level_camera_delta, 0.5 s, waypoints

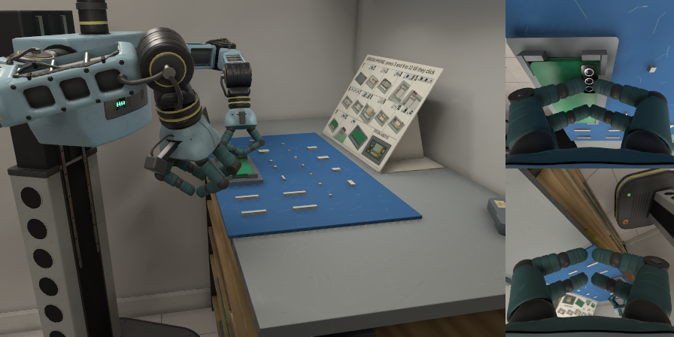R -80 262 637, 15 94 31, -91 0 42, 4, tips 19 -10 109, 19 10 109, -19 9 109, -19 -10 109. L -32 368 1119, 4 96 -26, 99 0 17, 6, tips 19 11 109, 19 -12 110, -19 -6 108, -19 6 108. Base. Camera 401, 0 33 94, 100 1 0

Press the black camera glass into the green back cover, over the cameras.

R500500500500500500501i500501500m500500500r500500500 L500502499500499500494t500497499i500507495m500503498r500497498 B500500500
